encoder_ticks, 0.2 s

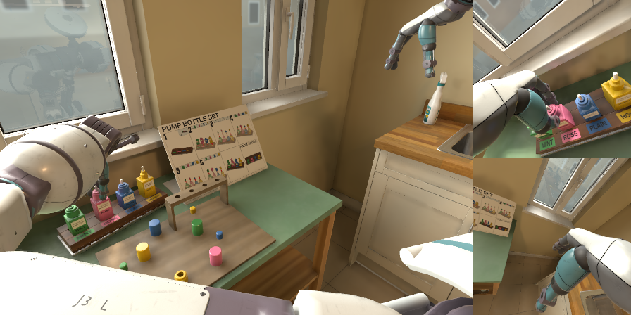R joints 127 53 -54 104 -105 105 -136, 705 -281 1320, 0 0 -100, 100 0 0, 119, tips 21 -14 152, 30 130 154, 6 130 155. L joints 133 71 -107 85 59 -66 63, 806 657 986, 1 5 -100, -75 -66 -4, 24, tips 22 -35 153, 33 -80 155, 9 -80 154. Torso joints 401. Base. Camera 36 400 1455, 86 -21 -46, -24 -97 -2
3489,2650,1434,3237,855,3239,500,119,21,-14,152,30,130,154,6,130,155,3558,2855,833,3015,2718,1294,2766,24,22,-35,153,33,-80,155,9,-80,154,401,0,0,2048

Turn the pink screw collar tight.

3489,2650,1434,3236,855,3239,499,119,21,-14,152,30,130,154,6,130,155,3539,2893,862,2999,2838,1433,2483,9,23,-56,146,32,-69,152,8,-69,150,401,0,0,2048
